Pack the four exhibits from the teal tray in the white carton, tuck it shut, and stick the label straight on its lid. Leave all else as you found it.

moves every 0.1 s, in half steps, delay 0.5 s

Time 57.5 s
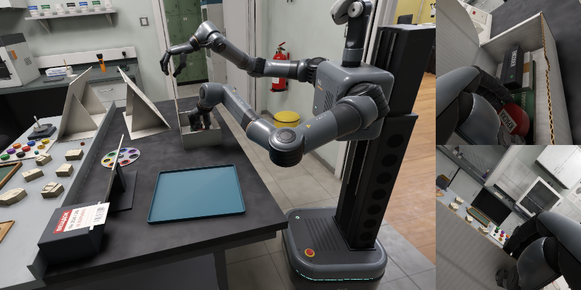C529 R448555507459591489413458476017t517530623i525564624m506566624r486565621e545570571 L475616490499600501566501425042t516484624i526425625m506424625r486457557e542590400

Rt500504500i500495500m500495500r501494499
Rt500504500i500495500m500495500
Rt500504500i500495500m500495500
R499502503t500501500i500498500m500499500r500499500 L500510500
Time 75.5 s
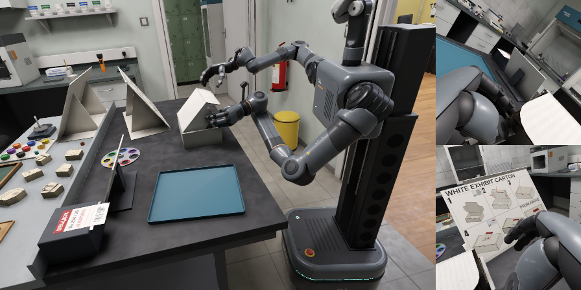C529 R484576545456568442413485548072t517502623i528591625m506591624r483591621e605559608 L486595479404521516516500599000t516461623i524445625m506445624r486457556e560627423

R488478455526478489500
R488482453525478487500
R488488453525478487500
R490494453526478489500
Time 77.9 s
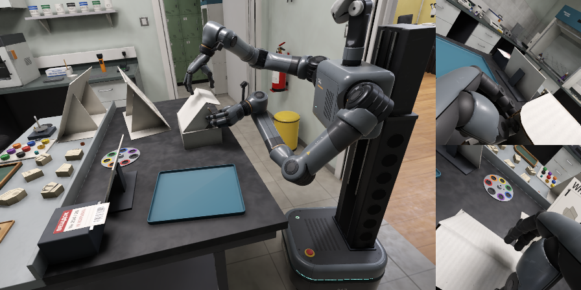C529 R477574506513599503403513478072t517502623i528591625m506591624r483591621e548560574 L485595479404522516516500599000t517461623i524445624m506446623r486457556e560627423

Re500500500 Lt500499500i500501500m500501500
Lt500501500i500499500m500499500
Lt500501500i500499500m500498500
Lt500502499i500498499m500498499
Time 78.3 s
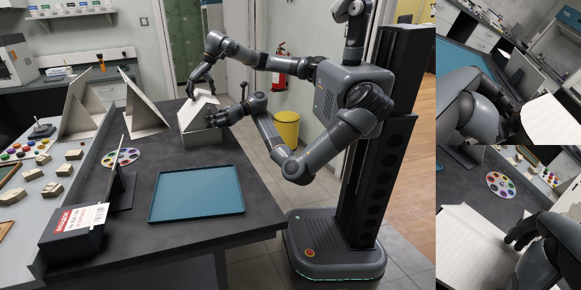C529 R478581508510599503403511477072t517502623i528591625m506591624r483591621e550564578 L486595479404522516516500599000t517461623i524445624m506446624r486457556e560627423

Lt500502500i500498500m500497500
Lt500508500i501491500m500492500r500501503
Li501490500r500501505
Rm500499500 Li501493500m500494501r500501505
Li500498500r500501505
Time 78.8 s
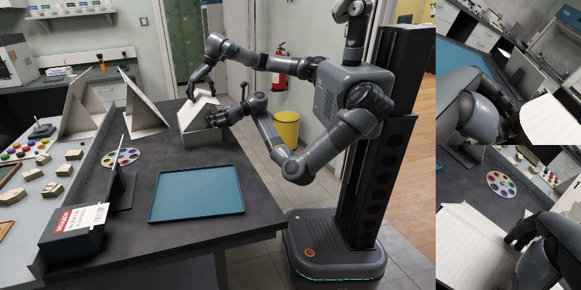C529 R478581507510599502403510477073t517502623i528591625m506592624r483591621e550564578 L485595479404522517517500599004t517463623i524443625m506444624r486457556e560627423

Li500501500r500501505
Lr500501504
Lr500501503
hold
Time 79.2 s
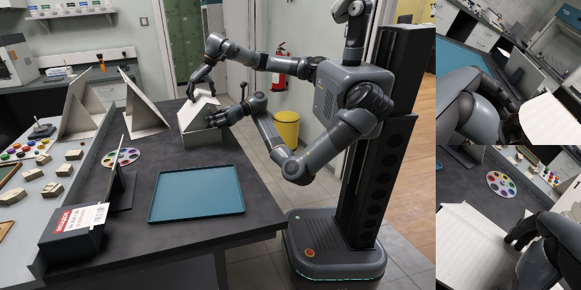C529 R478581508510599502403510477073t517502623i528591625m506592624r483591621e550564578 L485595479404522517517500599019t517471623i525434624m506436624r487458561e560627423

hold
R503510503498500511500t500502500i500499500r500496500 L530496500e514512504
R505516502495500523500t500508500i500496500m500498500r501494500 L559492498497500499500t500503500i500497500m500497500e532528512
R508516504493500528500 L562490495493502498500e538532512
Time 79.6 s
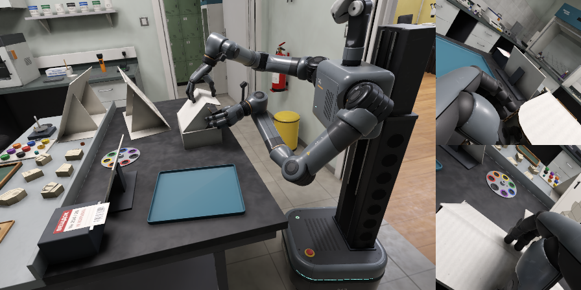C529 R478581508510599502403510477073t517502623i528591625m506592624r483591621e550564578 L485595479404522517517500599020t516471623i525435624m506435625r487460566e560627423

R507516502492500526500t500507500i500495500m500497500r500496500 L545490488488504496500e533524503
R505516502494500524500t500506500i500494500m500495500r500499500 L522490477478506493500e517510481
R503516501495500523500i500493500m500495500r500499500 L506490470471510489500e511506471
R503514501495500523500t500506500m500495500r500499500 L501492466466512489500e521512476
R503514501495500521500t500506500i500494500m500496500 L500492464466510489500e532518482
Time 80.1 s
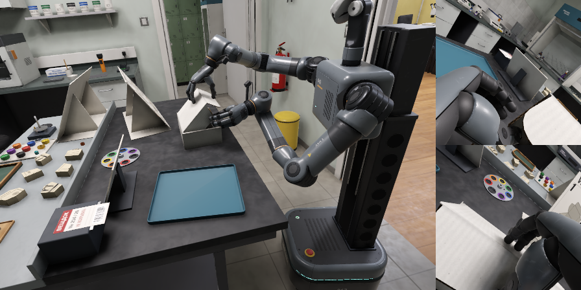C529 R478583508499600500403499477069t517504623i528590625m506591624r484587621e554568584 L493594479404523517518501598023t516473623i525433624m506433625r487460566e565632425

R503514501495500521500t500506500m500496500 L500490464466510489500e534518488
R503514501495500521500t500506500i500494500m500496500r500499500 L501490466466512489500e522510479
R502514499494500519500m500496500 L501492466466512489500
R502514499494500519500t500505500i500495500 L500492464466510489500
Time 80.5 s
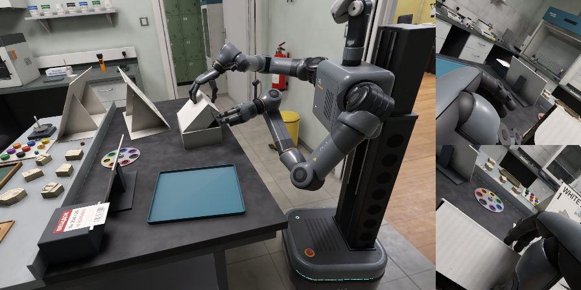C529 R478586508480598496405480477062t517508623i527586624m506587624r484586621e560572589 L498592474407532518524517595026t516474623i525432625m506432625r487460566e570635420

R502512499496500518500t501505500i500495500m500496500r500499500 L498490465466510489500
R500512500496500518500t501505500i500495500 L499490466466510489500
R500512500494500519500t501505500i500495500 L501490468468512488500
R500512500496500518500t500505500m500497500r500499500 L500490470470510487500e495482457
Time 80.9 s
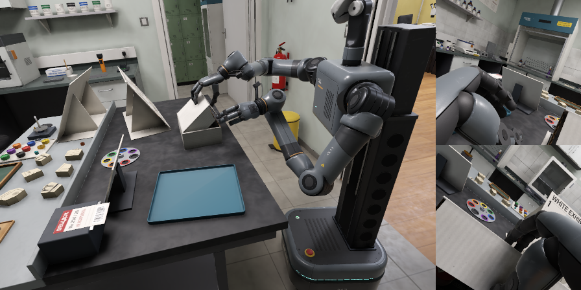C529 R478588508465593492409464478056t517512623i527584624m506584625r484585621e564576593 L498590466412545516535538586026t516474623i525432625m506432625r487460566e575637415

R500508500498500511500 L500494481480506492500e496486470
Rt500505500i500495500m500497500
hold
hold
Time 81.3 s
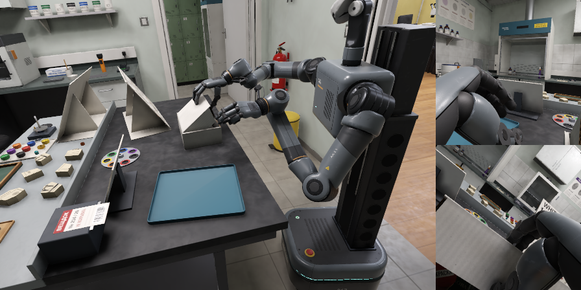C529 R478590508452587489415451480050t517514623i527581625m506581625r484584621e568582595 L498589458417555510545555570026t516474623i525432625m506432625r487460566e574634405

hold
hold
R502510499498500507500 L473500461493502498500t500501500i500499500m500499500
R506518500496500514500t501505499m500497499r500499500 L447498421488504496500
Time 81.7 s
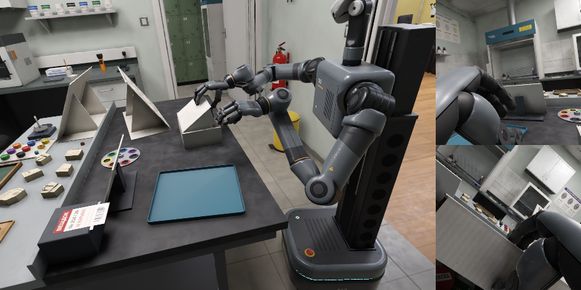C529 R478591508446583487419445480047t516516624i527579625m506580625r484583621e569584595 L499588455420560506551561561026t516474623i525432625m506432625r487460566e574632402

R506522500495500517500 L437498406488504496500e524478430
R506522500495500517500 L439498405488504496500
R506522500495500517500r500499500 L439498405486504496500
R506522500498500511500t501503500i500497500m500498500 L437498406486506496500
R506516500502500493500t500501500i500499500m500499500 L437498406486506496500e517468452
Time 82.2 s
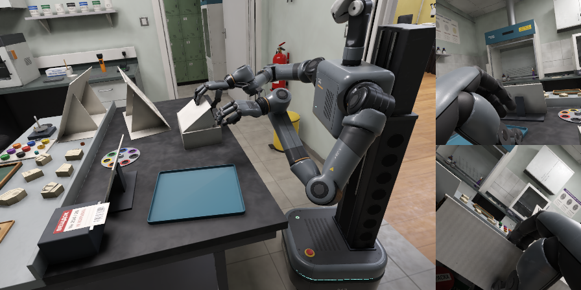C529 R478592508443581487421442481047t516516624i526579625m506580625r484583621e571587596 L495588449421561505552562559027t516475623i526431625m506431625r487460566e576631396

R506510500505498477500t500499500i500501500m500501500r500501500 L439496405486504496500e511464454
R506508500507498472500t500499500i500501500m500501500r500502500 L439498405486504496500e507464461
R506506500506500476500t500499500i500501500m500501500 L437500408488504496500e504464464
R504504499505500479500r500501500 L437498406487504494500
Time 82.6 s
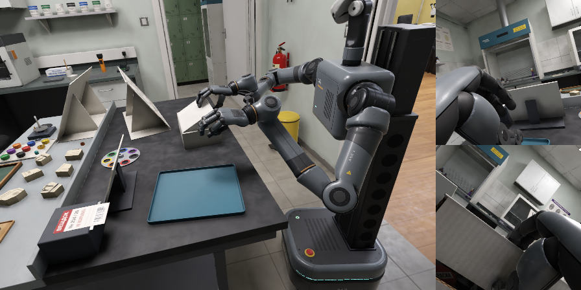C529 R480596508434573484429432483046t516516623i526579625m506579624r484582621e575594597 L481588429423564501556566550028t516475623i526431625m506431625r487460566e581626383

R502504499505500479500r500498500 L437498406485504495500
R503504501505500479500 L437498408486504496500
R504506501505500479500 L437498408486506496500
R503504501505500479500 L437496408486506496500e483456483
